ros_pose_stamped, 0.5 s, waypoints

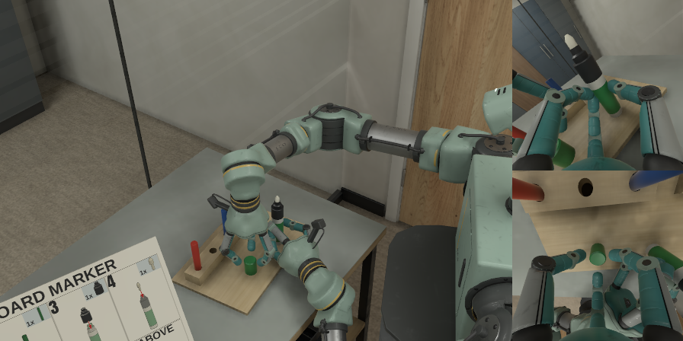R 522 -88 60, 0 0 -100, -77 -64 0, 40, tips 0 -28 146, 24 14 147, -24 14 147. L 484 -181 66, 66 -75 -3, -75 -66 0, 17, tips 0 25 146, 7 -11 141, -6 -11 141. Base. Camera 230 768 995, 23 -76 -61, -97 -26 -5
right_pose: {position: {x: 0.5219, y: -0.0883, z: 0.0601}, orientation: {x: 0.904, y: -0.427, z: 0.000, w: 0.000}}
right_gripper: {position: 0.0400}
right_thumb: {thumb_x: 0.0000, thumb_y: -0.0283, thumb_z: 0.1463}
right_index: {index_x: 0.0240, index_y: 0.0139, index_z: 0.1468}
right_middle: {middle_x: -0.0242, middle_y: 0.0141, middle_z: 0.1467}
left_pose: {position: {x: 0.4840, y: -0.1809, z: 0.0661}, orientation: {x: 0.654, y: -0.296, z: 0.633, w: 0.289}}
left_gripper: {position: 0.0175}
left_thumb: {thumb_x: 0.0000, thumb_y: 0.0250, thumb_z: 0.1458}
left_index: {index_x: 0.0070, index_y: -0.0107, index_z: 0.1411}
left_middle: {middle_x: -0.0059, middle_y: -0.0110, middle_z: 0.1408}
base: {forward: 0.0000, left: 0.0000, turn_left: 0.000}

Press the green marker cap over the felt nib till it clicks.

right_pose: {position: {x: 0.5220, y: -0.0879, z: 0.0393}, orientation: {x: 0.904, y: -0.427, z: 0.001, w: 0.000}}
right_gripper: {position: 0.0369}
right_thumb: {thumb_x: 0.0000, thumb_y: -0.0265, thumb_z: 0.1468}
right_index: {index_x: 0.0233, index_y: 0.0132, index_z: 0.1469}
right_middle: {middle_x: -0.0225, middle_y: 0.0136, middle_z: 0.1468}
left_pose: {position: {x: 0.4843, y: -0.1809, z: 0.0656}, orientation: {x: 0.654, y: -0.296, z: 0.633, w: 0.289}}
left_gripper: {position: 0.0030}
left_thumb: {thumb_x: 0.0000, thumb_y: 0.0070, thumb_z: 0.1382}
left_index: {index_x: 0.0021, index_y: 0.0003, index_z: 0.1362}
left_middle: {middle_x: -0.0007, middle_y: 0.0020, middle_z: 0.1338}
base: {forward: -0.0001, left: 0.0002, turn_left: 0.000}
